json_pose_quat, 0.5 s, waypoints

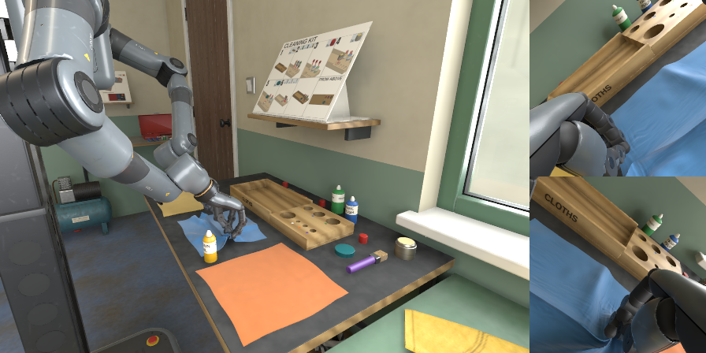R 343 -230 39, -1 1 -100, 100 -7 -1, 0, tips 13 54 117, 23 44 122, 6 61 123, -13 52 121. L 361 -45 40, 1 0 -100, -100 8 -1, 0, tips 18 -50 118, 24 -54 125, 6 -41 119, -13 -52 121. Camera 37 -895 417, 52 80 -29, 84 -55 -1
{"right": {"position": [0.343, -0.230, 0.039], "rotation": [0.004, -0.733, -0.680, 0.000], "gripper": 0.000, "thumb": [0.013, 0.054, 0.117], "index": [0.023, 0.044, 0.122], "middle": [0.006, 0.061, 0.123], "ring": [-0.013, 0.052, 0.121]}, "left": {"position": [0.361, -0.045, 0.040], "rotation": [0.005, -0.680, 0.733, -0.002], "gripper": 0.000, "thumb": [0.018, -0.050, 0.118], "index": [0.024, -0.054, 0.125], "middle": [0.006, -0.041, 0.119], "ring": [-0.013, -0.052, 0.121]}}

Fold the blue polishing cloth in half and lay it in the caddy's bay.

{"right": {"position": [0.343, -0.229, 0.039], "thumb": [0.021, 0.074, 0.104], "index": [0.022, 0.029, 0.113], "middle": [0.006, 0.055, 0.120]}, "left": {"position": [0.361, -0.050, 0.040], "gripper": 0.081, "thumb": [0.016, 0.004, 0.122], "index": [0.027, -0.095, 0.126], "middle": [0.006, -0.095, 0.125], "ring": [-0.017, -0.095, 0.121]}}
